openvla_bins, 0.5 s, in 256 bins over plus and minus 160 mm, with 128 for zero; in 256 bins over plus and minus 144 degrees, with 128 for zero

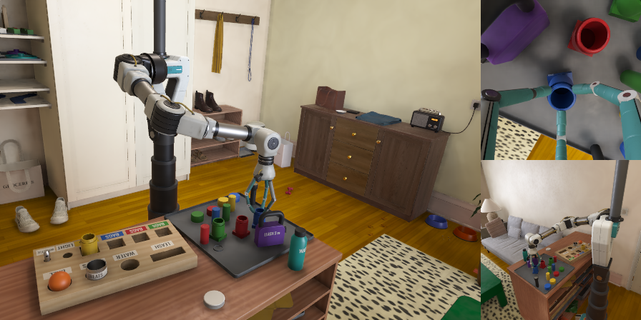R 80 199 1377, -7 93 35, -63 -32 71, 36, tips 0 -22 198, 22 13 199, -21 13 199. Base. Camera 738, 8 -93 -35

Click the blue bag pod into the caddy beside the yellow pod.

126 102 116 128 128 128 30 128 128 128 128 128 128 128 128 128 128 128 128
